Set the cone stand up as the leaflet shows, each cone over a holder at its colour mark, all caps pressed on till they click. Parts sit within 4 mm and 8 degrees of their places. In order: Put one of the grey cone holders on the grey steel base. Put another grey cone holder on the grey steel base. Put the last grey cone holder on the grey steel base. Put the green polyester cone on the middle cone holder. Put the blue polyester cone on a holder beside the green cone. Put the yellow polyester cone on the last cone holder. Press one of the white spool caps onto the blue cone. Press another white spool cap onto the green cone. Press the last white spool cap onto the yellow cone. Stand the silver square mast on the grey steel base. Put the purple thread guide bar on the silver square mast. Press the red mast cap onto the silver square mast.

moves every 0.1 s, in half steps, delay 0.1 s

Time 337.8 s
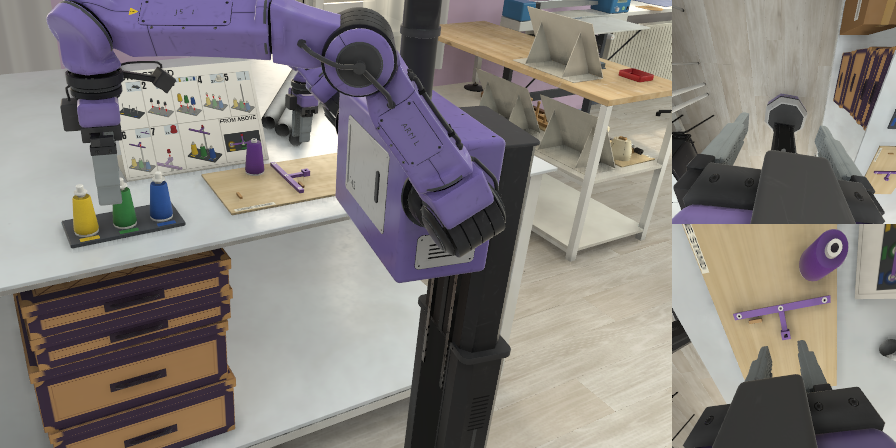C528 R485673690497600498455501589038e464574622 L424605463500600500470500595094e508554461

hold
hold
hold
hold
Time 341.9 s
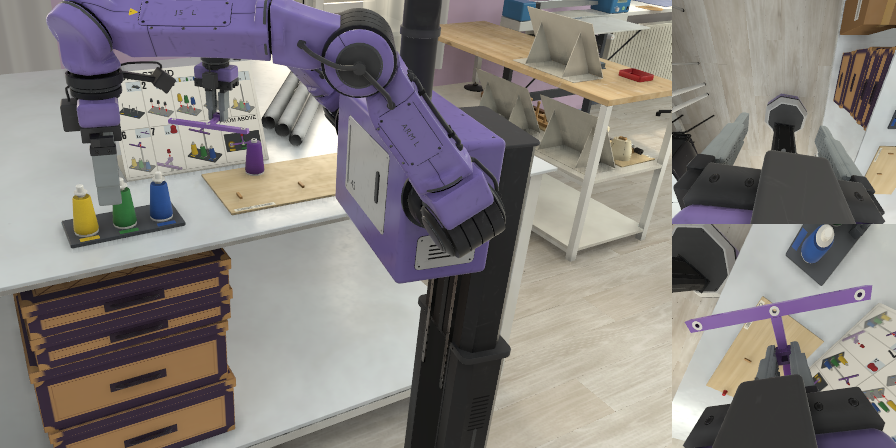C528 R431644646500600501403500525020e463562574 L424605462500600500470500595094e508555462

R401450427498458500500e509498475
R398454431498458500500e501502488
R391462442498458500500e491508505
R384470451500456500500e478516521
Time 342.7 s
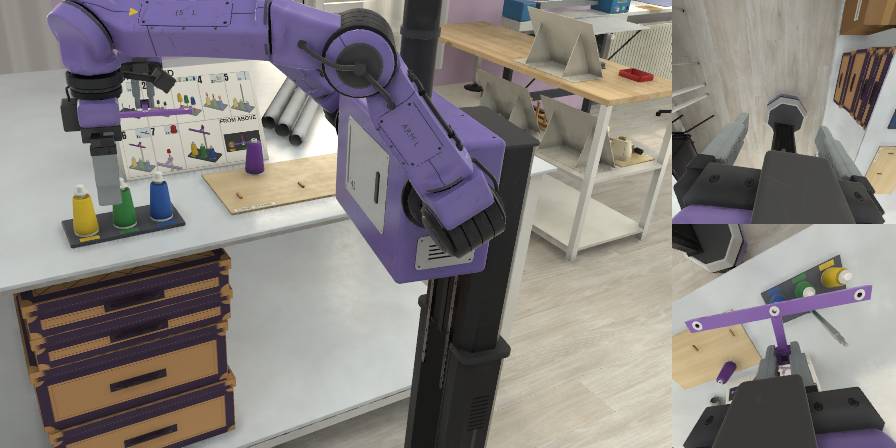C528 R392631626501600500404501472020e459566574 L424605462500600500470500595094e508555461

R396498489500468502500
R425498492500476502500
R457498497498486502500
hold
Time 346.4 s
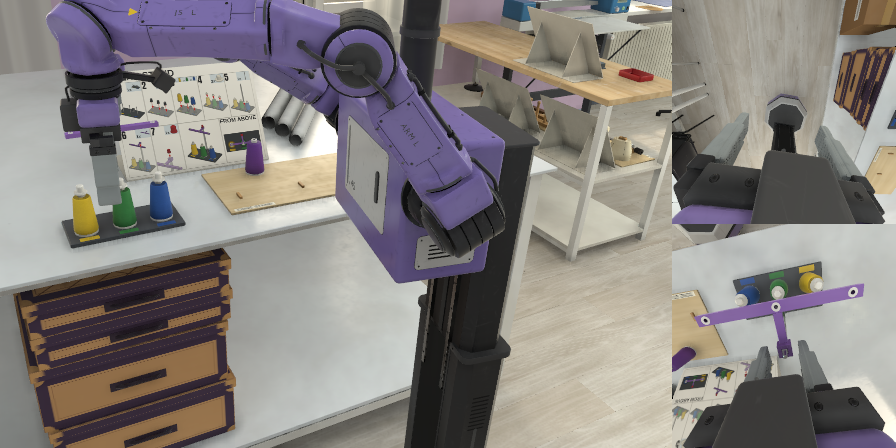C528 R374635623498600504411500454040e450577583 L424605462500600500470500595094e508555461

R612494550500538500500e541446457
R621508555498542500497e538456462
R623518557498544500500e535464470
R623524557500544500500e530470477
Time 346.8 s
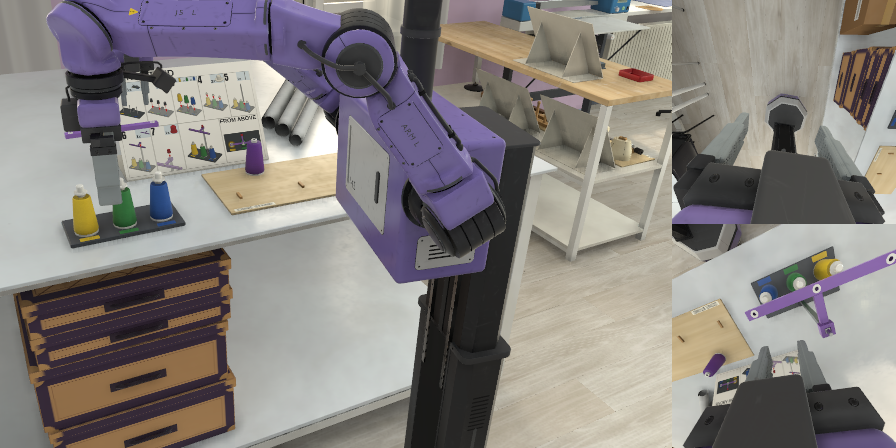C528 R391632631498600504403499474037e457567577 L424605462500600500470500595094e508555461

R621528555500544498500e524478483
R621532555500544498500e517484492
R619538553500544498500e510490499
R617546553500544500500e505494506
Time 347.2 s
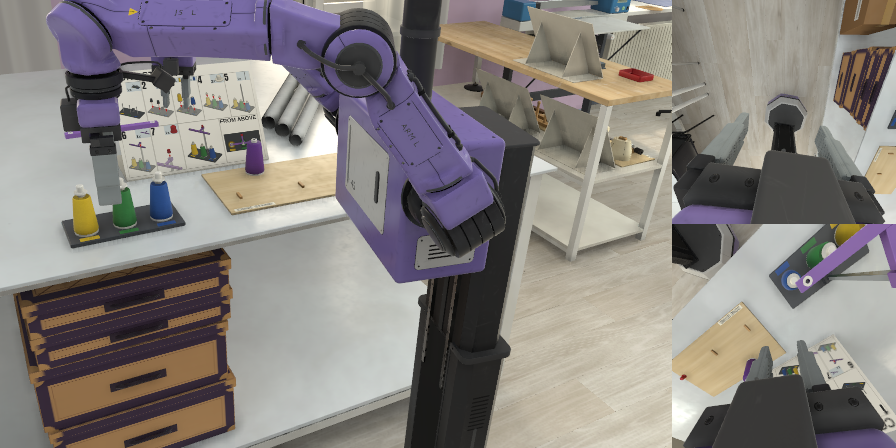C528 R413636642498600503400498501037e462563574 L424605462500600500470500595094e508555461

R615550554500542500500e498498514
R614552552500542498500e494502523
R612554552500542498500e491504531
R612554550500544498500e491506541
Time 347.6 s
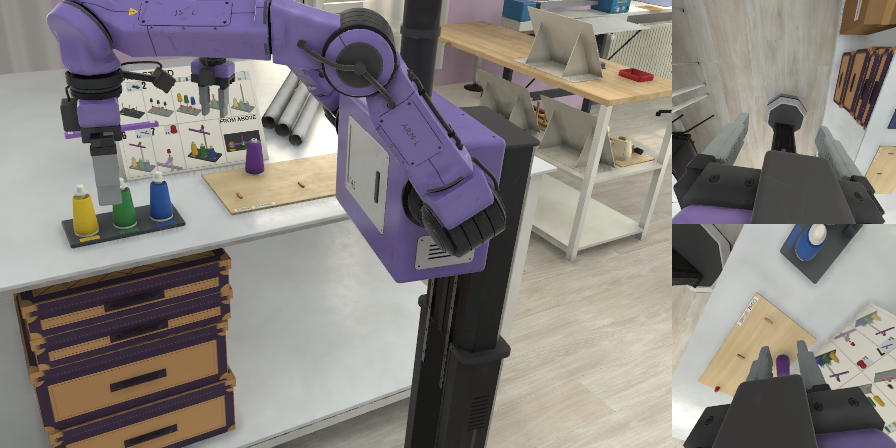C528 R434645652499600503404498528037e463562576 L424605462500600500470500595094e508554461

R612554552500544500500e489508549
R612554552500544500497e490510557
R614554552500542500497e491512567
R612554550500542500500e494514575
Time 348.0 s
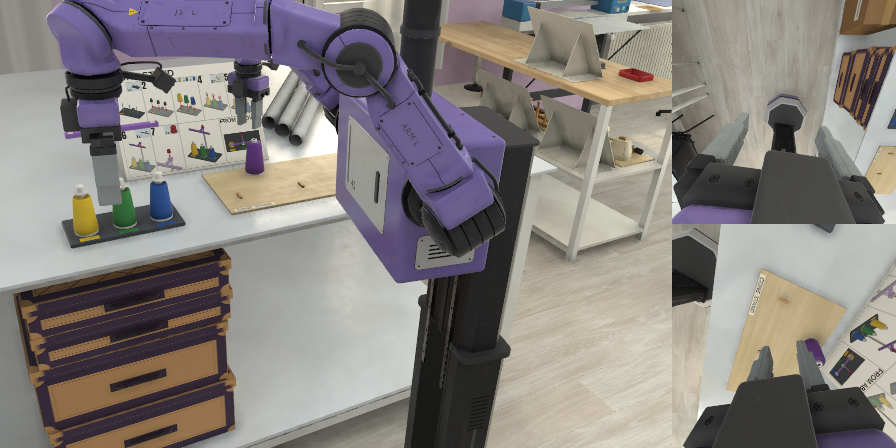C528 R454655661500600502415498553034e461563585 L424605462500600500470500595094e508554461

R612554550500542500500e499518581
R612554550500544500500e504522588
R612554552500544498500e510526593
R612552552500542498500e517528597
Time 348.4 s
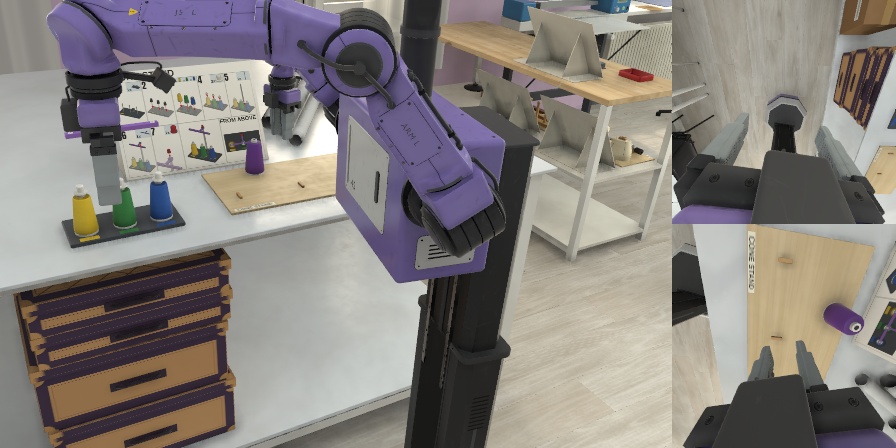C528 R474665671500600501433499574034e461566600 L424605462500600500470500595094e508555461

R612554552500542500500e523532600
R612552552500542500500e529538599
R612554552500542500500e537544598
R610554552500542500500e543550596
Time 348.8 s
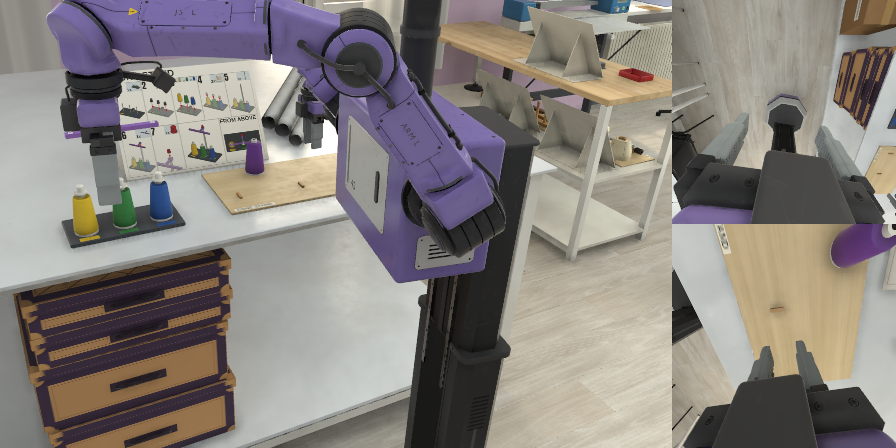C528 R494675680500600500455500589034e464571618 L424605462500600500470500595094e508554461

R610554552500544500500
R610552552502544500497
R610552552502542500500
R604550549502538500500
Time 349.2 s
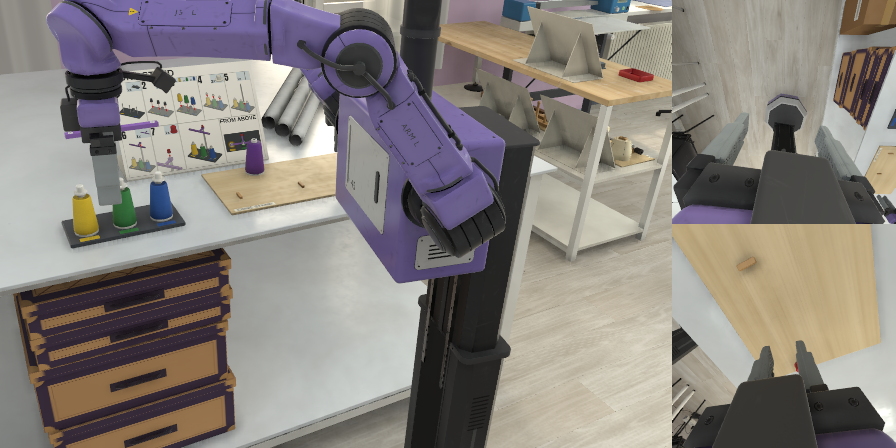C528 R514684690500600499480501598031e473581636 L424605462500600500470500595094e508555461

R585542539500532500500
R559530528500522500500
R530514517502512500500
R511504507
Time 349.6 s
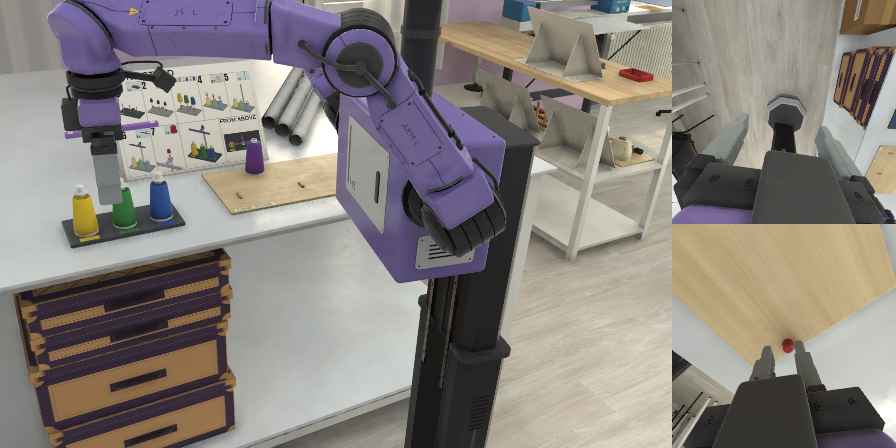C528 R530692697500600499501501600031e482591647 L424604463500600500470500595094e508555461

hold
hold
hold
R498518500
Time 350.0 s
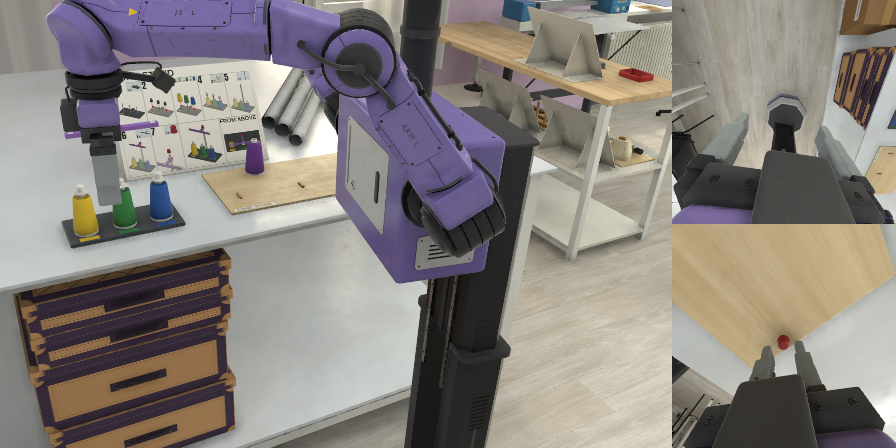C528 R532693698500600500503500600031e483593647 L424605462500600500470500595094e508555461

R498536500
R498542498
R498534500
R498520500
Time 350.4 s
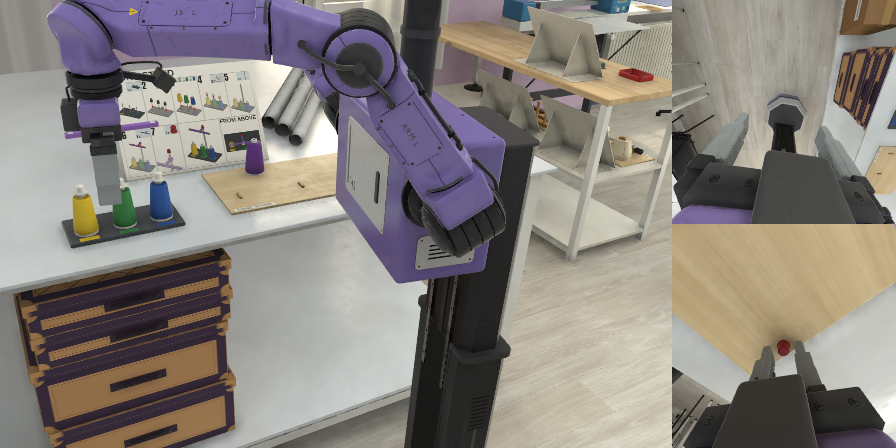C528 R532698698500600500503500600031e484595648 L424605462500600500470500595094e508555461

R500508500
hold
R500500498500502500470
hold
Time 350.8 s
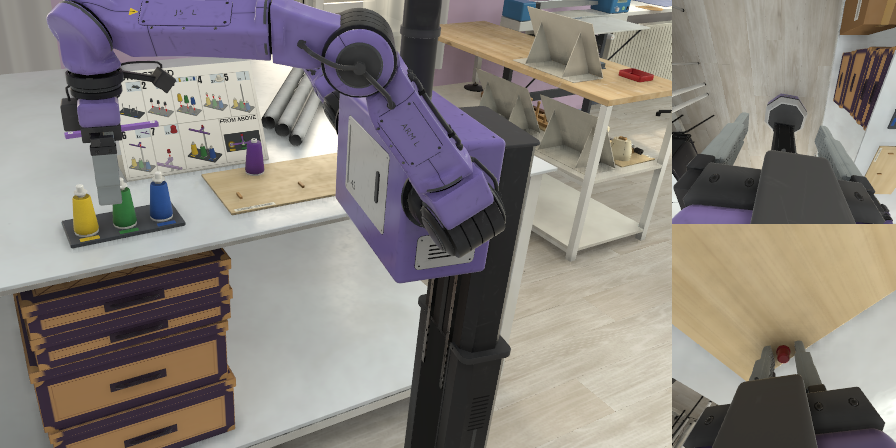C528 R531700698500600500503500600031e484596649 L424605462500600500470500595094e508555461

hold
hold
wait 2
R491472495
R477446489
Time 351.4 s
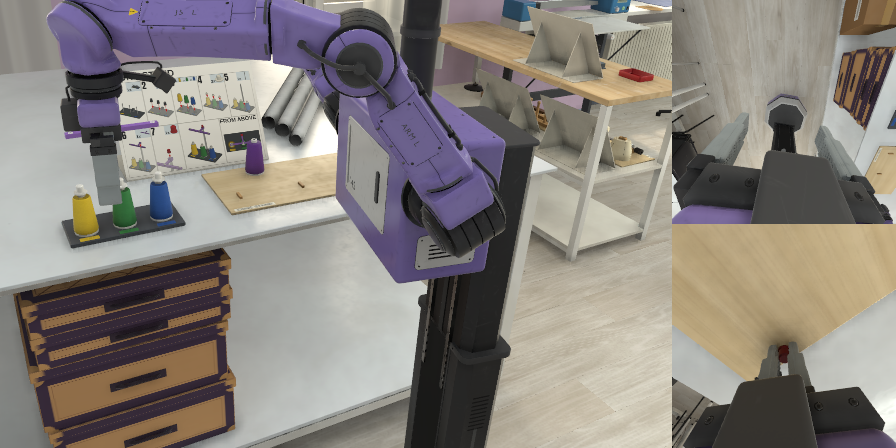C528 R531700698500600500504500600015e484596649 L424605462500600500470500595094e508555461

R443432476
R413440459498502500500e443436442
R392448450498504500500
R385452446
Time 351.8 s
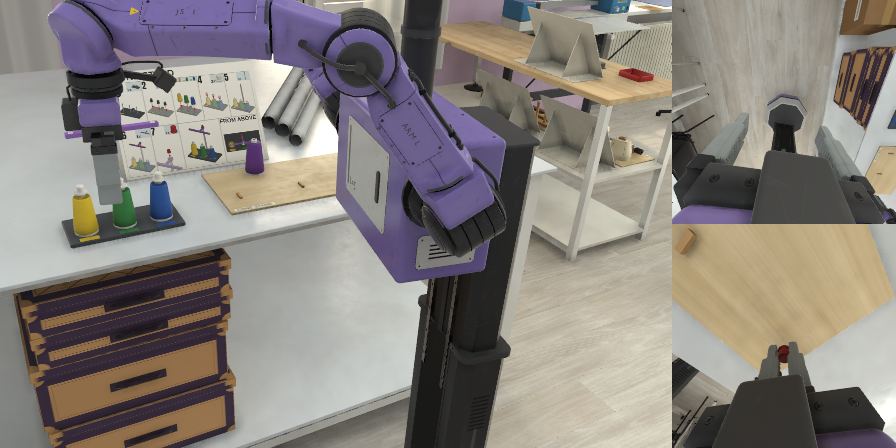C528 R520689693500600501505499600015e478587642 L424604462500600500470500595094e508555462

R386454448498504500500
R388454448
R387452446498504500500e449458407
R385452446e453466403
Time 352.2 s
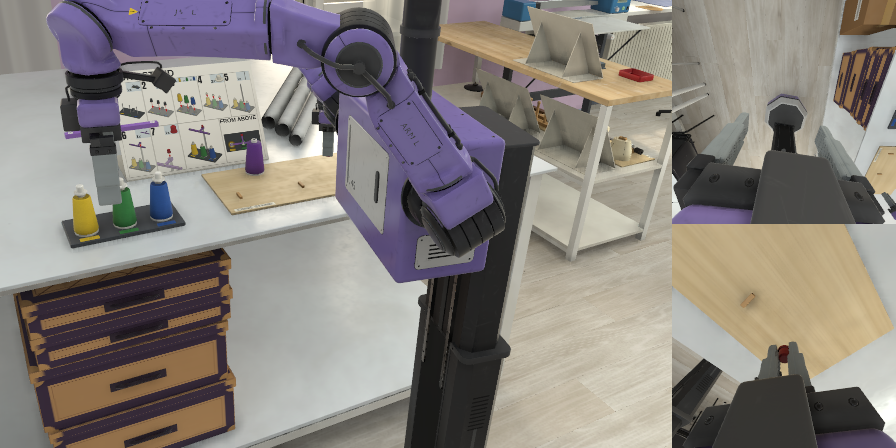C528 R500681683500600500507500600015e468576627 L424605463500600500470500595094e508554462

R385452446498504500500e461470402
R385452446e469474403
R386452448498504500500e475476404
R386452448e482482407
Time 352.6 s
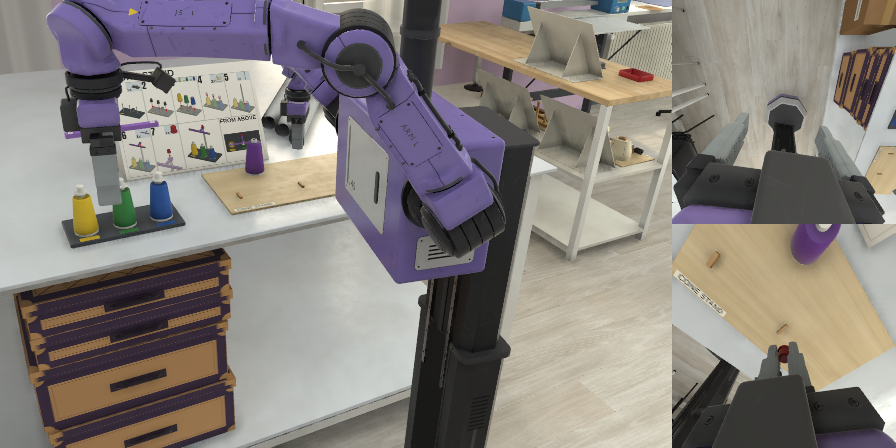C528 R479672673501600500509500600015e460570609 L424605462500600500470500595094e508555462

R386452448500504502500e486486411
R386452448e493488416
R385452446498504502500e496490424
R385452446498504500500e498494432
